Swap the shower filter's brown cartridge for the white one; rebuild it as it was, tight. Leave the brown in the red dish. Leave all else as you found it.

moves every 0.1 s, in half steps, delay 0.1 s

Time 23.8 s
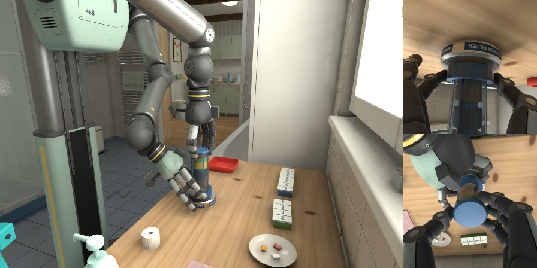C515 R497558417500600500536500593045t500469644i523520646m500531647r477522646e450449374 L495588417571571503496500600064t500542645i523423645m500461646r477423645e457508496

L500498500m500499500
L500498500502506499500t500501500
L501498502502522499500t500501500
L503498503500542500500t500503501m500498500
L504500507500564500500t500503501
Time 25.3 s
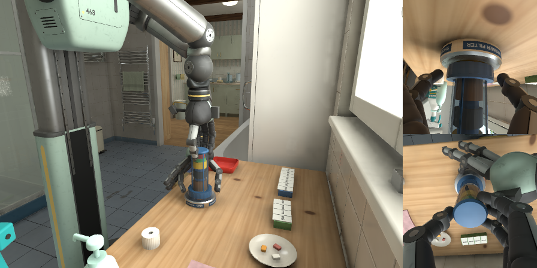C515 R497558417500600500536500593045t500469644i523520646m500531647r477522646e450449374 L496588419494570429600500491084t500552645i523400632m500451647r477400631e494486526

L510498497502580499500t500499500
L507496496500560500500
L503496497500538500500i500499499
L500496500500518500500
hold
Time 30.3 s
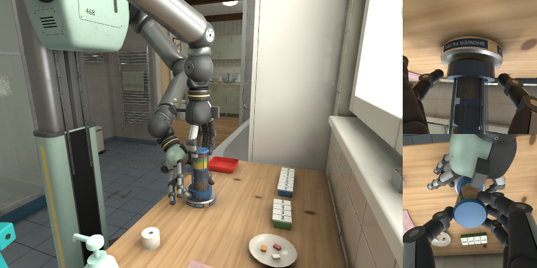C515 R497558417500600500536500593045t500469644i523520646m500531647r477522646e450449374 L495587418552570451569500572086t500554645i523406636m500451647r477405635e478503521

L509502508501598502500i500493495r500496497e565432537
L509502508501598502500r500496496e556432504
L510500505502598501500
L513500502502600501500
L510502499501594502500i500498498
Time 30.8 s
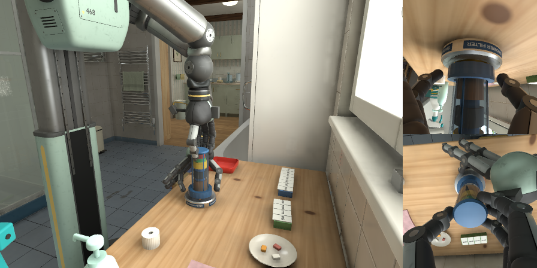C515 R497558417500600500536500593045t500469644i523520646m500531647r477522646e450449374 L496588419493571430599500489084t500552645i523399631m500450647r477398630e494486527

L510500499501584502500i500498498
L508496498500568500500
L505494496500548500500
L502496499502526499500
hold
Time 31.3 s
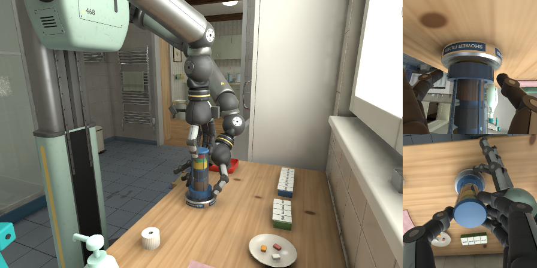C515 R497558417500600500536500593045t500469644i523520646m500531647r477522646e450449374 L498588420452571447574500433084t500552645i523399631m500450647r477397629e491481503

hold
hold
hold
L498500499500510500500t500498500i500498498m500501500
L499500498500518500500t500495500m500505500
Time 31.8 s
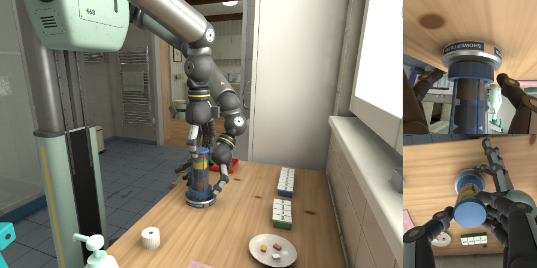C515 R497558417500600500536500593045t500469644i523520646m500531647r477522646e450449374 L498588420451571449572500431084t500552645i523399631m500450647r477397629e490481500

L499498498500512500500t500492500m500508500
L498498501500504500500t500490500m500510500
Lt500493500i500499499m500511499r500502502
L497498503500498500500t500503500i500497498m500501500r500500501
L497500503500482500500t500498500i500498498m500511499r500501501
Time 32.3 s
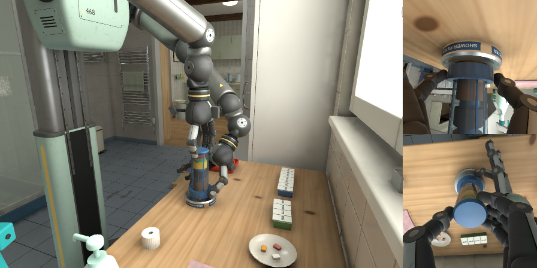C515 R497558417500600500536500593045t500469644i523520646m500531647r477522646e450449374 L498588419447571453567500426068t500545645i523400632m500459647r477398629e484484494

L495500504500464500500t500483499i500501500m500529494r500505504
L493498506498446501500t500470495i500506505m500546484r500507506
L495496504498434501500t500470494m500544484r500506505
L492496500500420500500t500470493i500506505r500505503
L491496498500408500500t500474495i500506505m500538488r500504503
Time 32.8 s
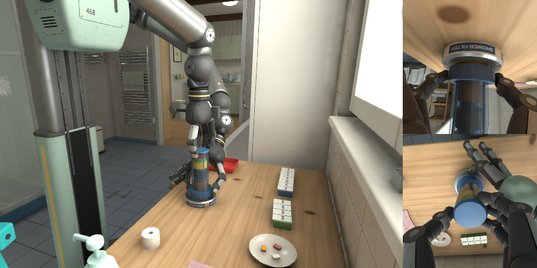C515 R497558417500600500536500593045t500469644i523520646m500531647r477522646e450449374 L496588420473571435593501462064t500544645i523404635m500462646r477406637e494482515

L491494497499404498500t500478497i500507505m500534491r500504502
L490494495498400499500t500481498i500507504m500530493r500506504
L491494492498400499500t500483498i500504503m500527494r500504502
L493494492499400498500t500484498i500504502m500526494r500505503
L493494490499400498500i500505503e429560431
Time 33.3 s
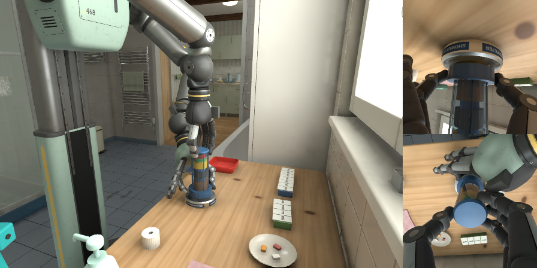C515 R497558417500600500536500593045t500469644i523520646m500531647r477522646e450449374 L495588419535571439586501551064t500544645i523412640m500462647r477413641e485497532

L495494489499400498500i500502501r500504502e427546401
L495494489499404498500i500503501m500527494e423532383
L495496489502412499500i500502501e424512379
L495494491502428499500i500503501r500503501
L496494495501446498500i500504502
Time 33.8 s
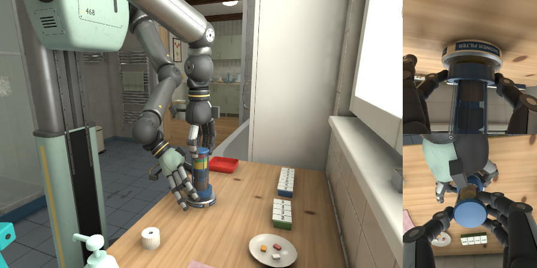C515 R497558417500600500536500593045t500469644i523520646m500531647r477522646e450449374 L495588417569571488516500599065t500544645i523417643m500462647r477418643e464509507

L495494497501470498500
L496494499500490500500t500483498i500504501r500503501
L496494501500498500500
hold
Lt500485498m500525494
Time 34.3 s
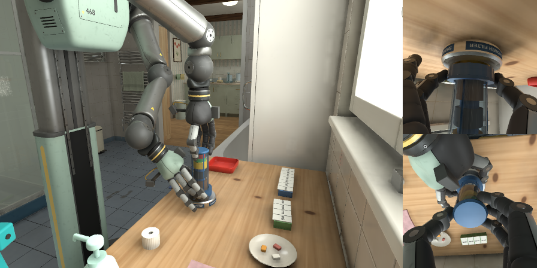C515 R497558417500600500536500593045t500469644i523520646m500531647r477522646e450449374 L495588417570571503495500600065t500544645i523422645m500461647r477422645e456508495

L496496499502500499500t500493499m500512498
L496494499502496499500t500501500m500501500r500499500
L496494499m500499500
Lt500501500
L501498502500514500500
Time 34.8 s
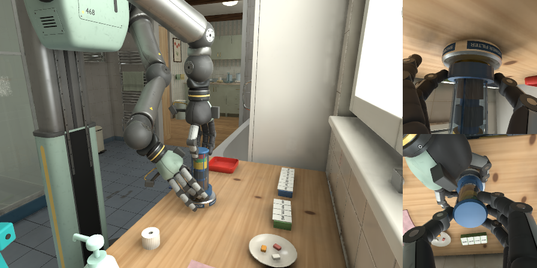C515 R497558417500600500536500593045t500469644i523520646m500531647r477522646e450449374 L494587417570571505493500600068t500546645i523422645m500460647r477421645e455507493

L502500506500530500500t500502500m500499500
L504500507500550500500t500505500i500495498m500494500r500496498
L505500509500572500500t500509500i500486493m500489500r500487492e580494599
L505500511500586500500t500508499i500485492m500491499r500483490
L506500513500594500500t500503500i500483490m500495500
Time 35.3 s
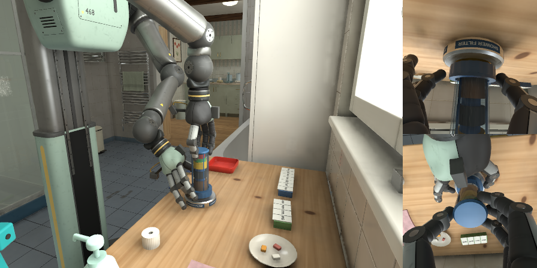C515 R497558417500600500536500593045t500469644i523520646m500531647r477522646e450449374 L495587417566571474536500593081t500551645i523415641m500453647r477415641e467508508

L505500511500596500500t500499500i500487491m500499500r500489492
L507500508500598500500i500491493r500492493e576440571
L507502508501600502500i500495496e571430543
L509502508501600502500i500498498r500495496e560430513
L510502505501600502500i500497497e548434479
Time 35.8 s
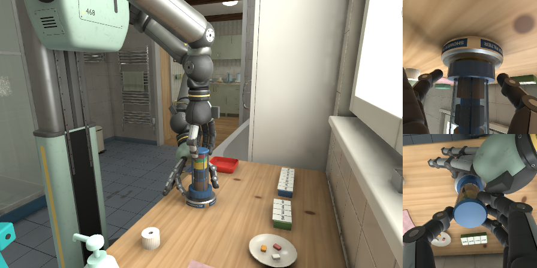C515 R497558417500600500536500593045t500469644i523520646m500531647r477522646e450449374 L496587419522571432595499530084t500552645i523400631m500450647r477399630e488494530

L511500503501600502500e537442441
L511500501501596502500i500497497e519452409
L509500502502586501500
L508496500502572499500
L505496496500552500500
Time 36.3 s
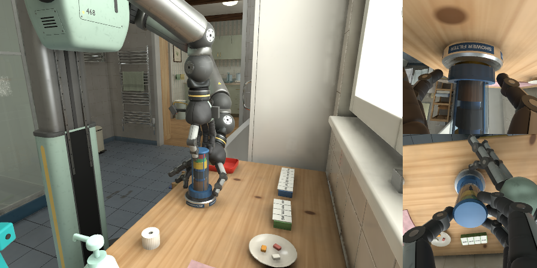C515 R497558417500600500536500593045t500469644i523520646m500531647r477522646e450449374 L497588420462571440585500447084t500552645i523400631m500450647r477397629e495481514

L503496497500530500500
hold
hold
L499500502500500500500
hold
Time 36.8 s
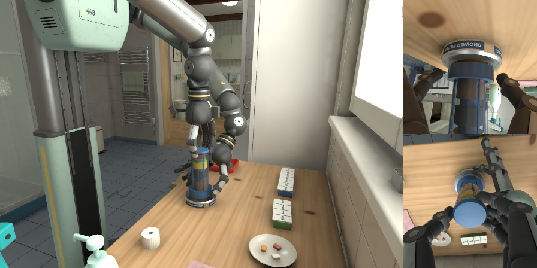C515 R497558417500600500536500593045t500469644i523520646m500531647r477522646e450449374 L498588419452571448573500432084t500552645i523400631m500450647r477397629e490481501

Li500498498
L500498500500508500500t500496500m500504500
L500500500500516500500t500493500m500507500
L499498498500514500500t500489500i500497497m500510500
Lt500496500i500497497m500507500r500501501
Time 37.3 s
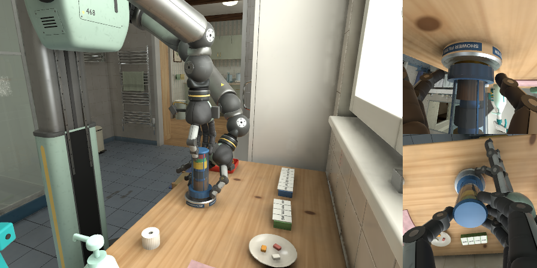C515 R497558417500600500536500593045t500469644i523520646m500531647r477522646e450449374 L498588419448570452568500426076t500548645i523401632m500454647r477397629e487483496

Lt500504500m500500499r500501500
Lt500501500m500507499
L497500505500488500500t500486499i500499499m500527495r500504503
L495500506500472500500t500470495i500502502m500544486r500504504
L495498504500452500500t500467493i500505504m500547483r500505504
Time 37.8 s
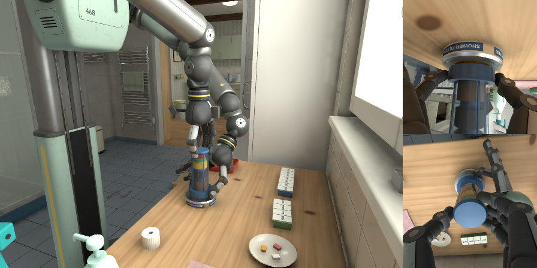C515 R497558417500600500536500593045t500469644i523520646m500531647r477522646e450449374 L497588419450570449571500430066t500545645i523402633m500462646r477400630e487483497

L495498504500436500500t500467492i500506504m500546483r500506505e534510619
L492496502500424500500t500471494i500506504m500541486r500506505
L492496500500412500500t500475495i500505504m500537489r500507505
L491494498499402498500t500478496i500507504m500534491r500507504
L491494497499400498500t500480497i500507504m500531492r500507504
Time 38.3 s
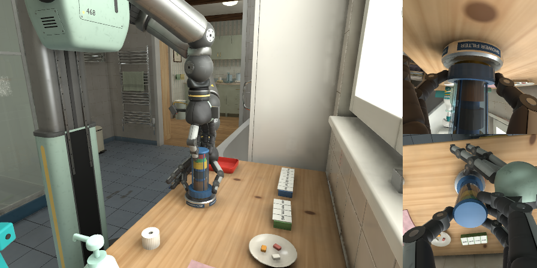C515 R497558417500600500536500593045t500469644i523520646m500531647r477522646e450449374 L496588419493571430600501491064t500544645i523409639m500462646r477408638e493487526

L492494494498400499500t500481497i500504502m500530493r500507504
L491494492498400499500t500482498i500505502m500529494r500507504e434566476
L493494492499400498500t500483498i500505502m500528494r500507504e432558439
L495494489499400498500r500507503e426550407
L495496489501402498500i500504502m500530493e421536384
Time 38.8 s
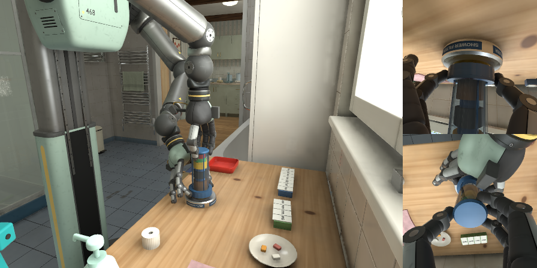C515 R497558417500600500536500593045t500469644i523520646m500531647r477522646e450449374 L495588418552571453566501575065t500544645i523419643m500461646r477418643e477504528

L495496489501410498500e429514375
L495494491501420498500
L496494495501440498500
L497494497502462499500t500481497m500531492
Lt500476496m500537489
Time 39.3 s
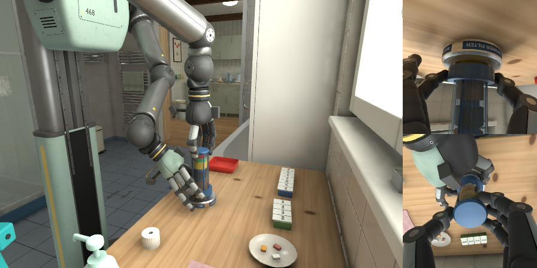C515 R497558417500600500536500593045t500469644i523520646m500531647r477522646e450449374 L495588417570571499500500600065t500544645i523422645m500462647r477422645e458509499

Lt500467492m500548481
Lt500466492m500549480
Lm500550479
Lt500467491
Le508494500
L496494501500502500500
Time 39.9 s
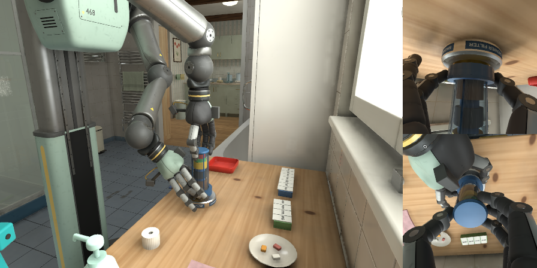C515 R497558417500600500536500593045t500469644i523520646m500531647r477522646e450449374 L495588417570571502496500600064t500543646i523422645m500462646r477422645e456508495

L496494501500500500500t500479496m500533491e512494498
L496496499502498499500t500497500m500506500e506494492
L496496499502496499500t500501500m500500501
Lm500499500
L498496501502508499500t500501500
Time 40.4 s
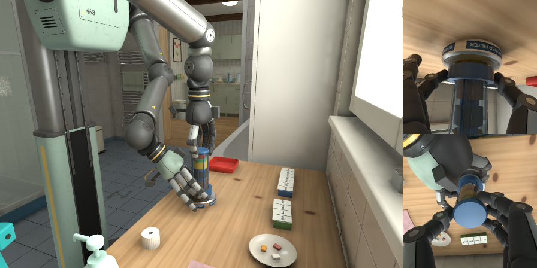C515 R497558417500600500536500593045t500469644i523520646m500531647r477522646e450449374 L495587417570571505493500600067t500545646i523422645m500460647r477422645e457507494

L501498502500524500500m500500499
L504500505500542500500t500503500i500498499m500498499r500498499
L507500508500562500500t500503501
L507500510500580500500m500498500e576490607
L506500513499592498500t500502500i500498499r500498499e577476613
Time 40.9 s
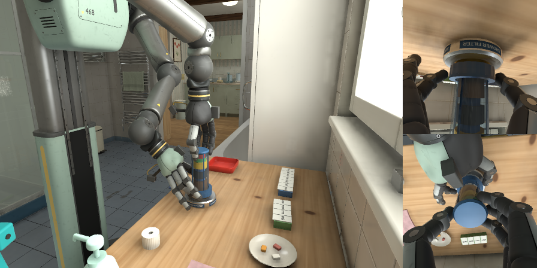C515 R497558417500600500536500593045t500469644i523520646m500531647r477522646e450449374 L495587417569571484522500598073t500548646i523421645m500458646r477421644e466507506

L506500513499598498500t500504499i500488494m500496500r500488494e580458606
L507500510500598500500t500504499i500486492m500493500r500484491e577444581
L509502510501600502500t500504499i500486492m500494500e571434556
L509502508501600502500i500487490r500487491e562430525
L509500508502598501500i500490492r500491493
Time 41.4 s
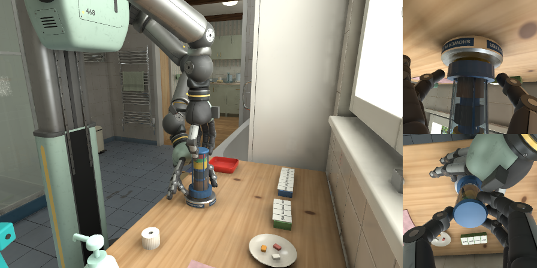C515 R497558417500600500536500593045t500469644i523520646m500531647r477522646e450449374 L496587418532570436590500545083t500552645i523408638m500452646r477407637e487495529

L510502505502600501500t500499499
L509502503501596502500t500498499r500497498
L511500501501592502500t500498500i500498498r500496497
L510498499502580499500r500496497
L508496498502560499500t500499500
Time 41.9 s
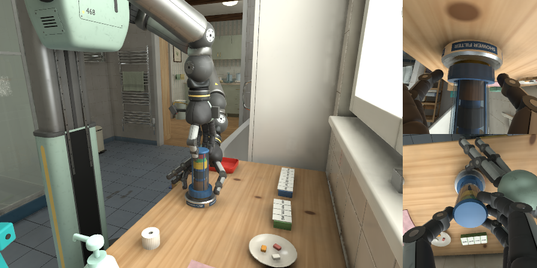C515 R497558417500600500536500593045t500469644i523520646m500531647r477522646e450449374 L497588420470570436591500458084t500552645i523398630m500451646r477399631e495482516

L504496499500540500500
L500496500
hold
L501498504502500499500
hold
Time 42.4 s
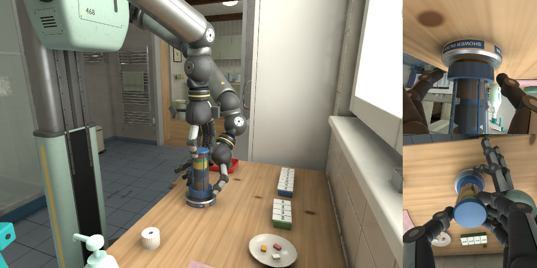C515 R497558417500600500536500593045t500469644i523520646m500531647r477522646e450449374 L498587419452570448573500432083t500551645i523397629m500451646r477397629e490481500

L498500501500500500500
hold
L498498501
L498498501500504500500t500498500m500503500
L498500501500512500500t500494500m500507500
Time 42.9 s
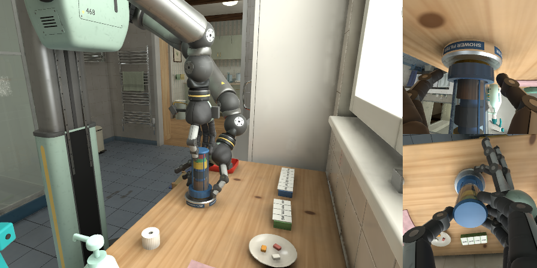C515 R497558417500600500536500593045t500469644i523520646m500531647r477522646e450449374 L498588419452571449573500431083t500551645i523397629m500451646r477397629e489481500

L498500499500516500500t500491500m500510500
L499498498500510500500t500490500m500505500
Lm500505500
Li500502502m500514498r500502502
L495498504500494500500t500483498i500505504m500534492r500506505
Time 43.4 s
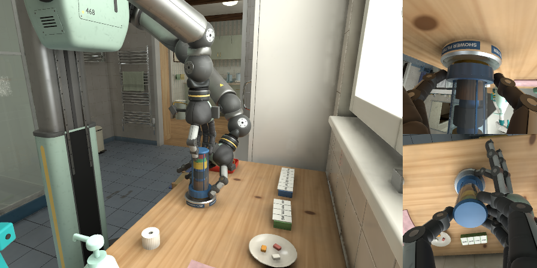C515 R497558417500600500536500593045t500469644i523520646m500531647r477522646e450449374 L498588419447571453567500425069t500544645i523397629m500458646r477397629e484484494

L495498504500478500500t500470494i500506505m500549483
L495500504500460500500i500506505m500546484r500506505
L493498504500442500500t500468493i500506505r500506505
L490498503500428500500t500473495i500506505m500540488r500506505
L489498499500418500500t500475496i500507505m500536490r500507505
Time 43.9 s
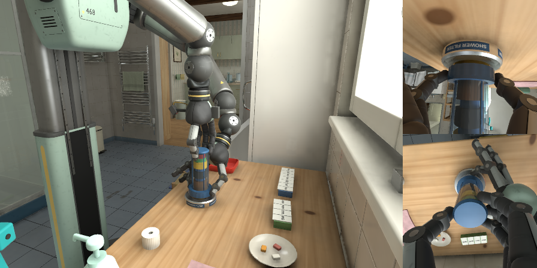C515 R497558417500600500536500593045t500469644i523520646m500531647r477522646e450449374 L497588420463571440585500447065t500544645i523404635m500462646r477404635e494481511

L489496499498406501500t500478497i500507504m500533492r500506504
L489496497498400501500t500479497i500507504m500531493
L489496493498400501500t500480497i500507504r500504502
L491494490499400498500i500507504m500531493r500504503
L493494490499402498500i500507503r500505503e434564453
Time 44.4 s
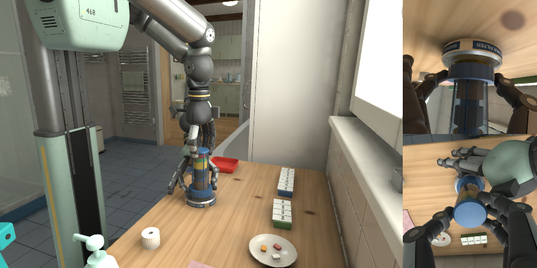C515 R497558417500600500536500593045t500469644i523520645m500531647r477522646e450449374 L496588419521571433595501531065t500544645i523414641m500461646r477412640e487495533

L493496490498398499500e428556421
L495496489499400498500t500479497i500504501m500532492r500500499e424544393
L495496489500408500500i500502501m500533492r500500499e427524380
L495496489499414498500t500480497r500501500e425508376
L495494491501432498500m500532492r500505502e436498396
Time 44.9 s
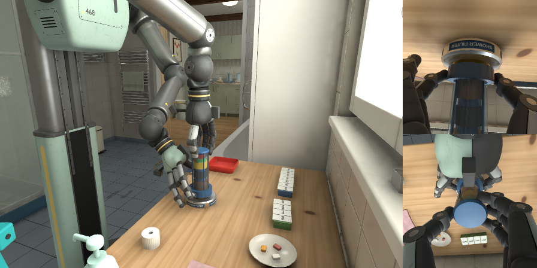C515 R497558417500600500536500593045t500469644i523520646m500531647r477522646e450449374 L495587418566571475535501594065t500544645i523422644m500461647r477416642e468508512

L496494495502452499500
L498496499500474500500r500505502
hold
hold
L498496501500498500500t500485498m500524495
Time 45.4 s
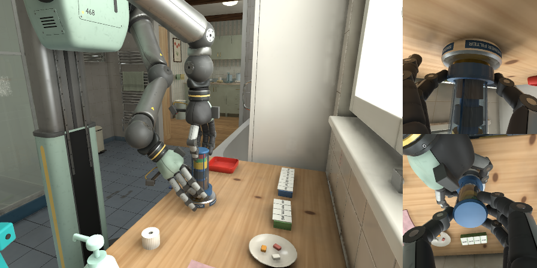C515 R497558417500600500536500593045t500469644i523520646m500531647r477522646e450449374 L495587417570571503496500600065t500544645i523422645m500461647r477421644e457508496

L498496499502494499500t500495499m500508499r500499500
Lt500501500m500499500
L498496501500504500500
L499496502500518500500t500501500
L501498504499534498500m500499500
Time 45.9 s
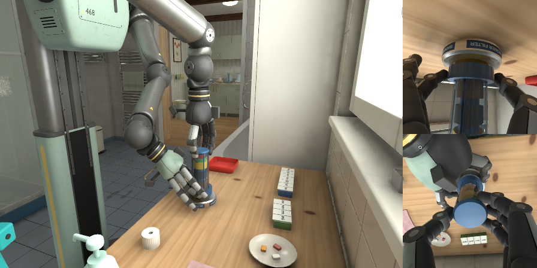C515 R497558417500600500536500593045t500469644i523520646m500531647r477522646e450449374 L495587417570571504494500600069t500546645i523422645m500459647r477421644e456508494

L504500507499558498500t500502500m500497500
L505500509500578500500t500505500i500492496m500493500r500493496e580490608
L506500513500590500500t500507500i500484491m500492500r500486492e587476616
L505500511500596500500i500483490r500484490
L505502509500598500500t500503500i500484490r500487491
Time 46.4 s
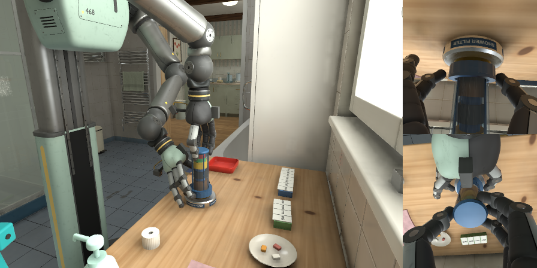C515 R497558417500600500536500593045t500469644i523520645m500531647r477522646e450449374 L495587418562570465549500587078t500550645i523416642m500454647r477416642e473506517

L507500508501598502500t500499500i500489492r500489492
L507502508501598502500i500492494e567432536
L509502508501600502500r500494496e561428501
L510502505502600501500e548434467
L509500502502598501500i500499499e531444430
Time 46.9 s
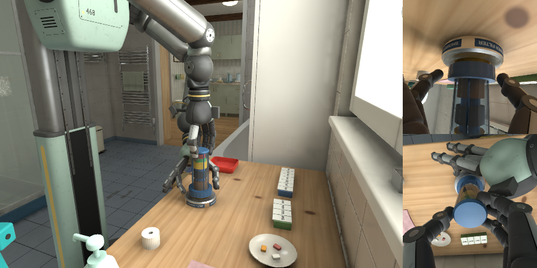C515 R497558417500600500536500593045t500469644i523520645m500531647r477522646e450449374 L496587419511570430599499515084t500552645i523398630m500451647r477398630e491490531

L509500502501594502500r500499499e514456400
L509500502501584502500
L506498498502566499500
L505494496500546500500
L502496499500524500500
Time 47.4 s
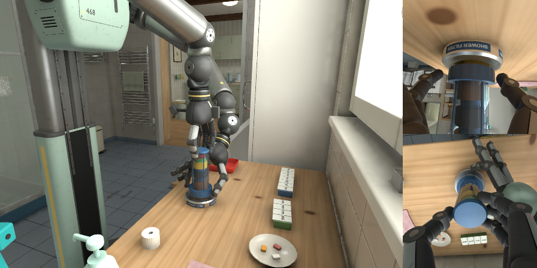C515 R497558417500600500536500593045t500469644i523520645m500531647r477522646e450449374 L497588420457571444580500440083t500551645i523397629m500451647r477399631e493481507

hold
L499498502
hold
L500498500500502500500t500499500m500501500
L500500500500510500500t500495500m500505500
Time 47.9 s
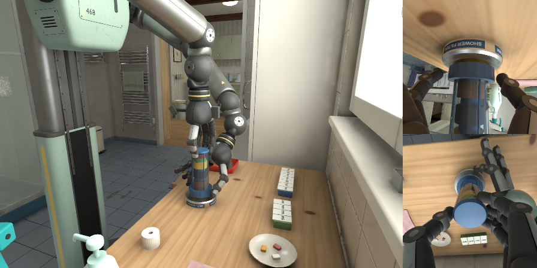C515 R497558417500600500536500593045t500469644i523520645m500531647r477522646e450449374 L497587419452571448573500432083t500551645i523397629m500451647r477399631e490481500

L500498500500516500500t500492500m500508500
L500496500500512500500t500498500m500501500
Lt500492500i500502502m500512499r500500499
Lt500503500i500500499m500501500r500499498
L499498502500496500500t500499500m500504500
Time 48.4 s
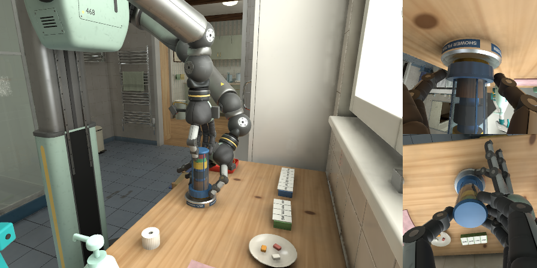C515 R497558417500600500536500593045t500469644i523520645m500531647r477522646e450449374 L498587419447570453567500425073t500547645i523397629m500456647r477399631e485483494

L497500505500482500500t500495500i500501500m500511499r500497498
L495500506500466500500t500481498i500501501m500531493r500499499
L493498504500448500500t500469494i500503502m500546484r500502502
L492496502500434500500t500468493i500505504m500546483r500506505e526520622
L492496500500418500500t500468493i500506505m500545484r500506505e502540625
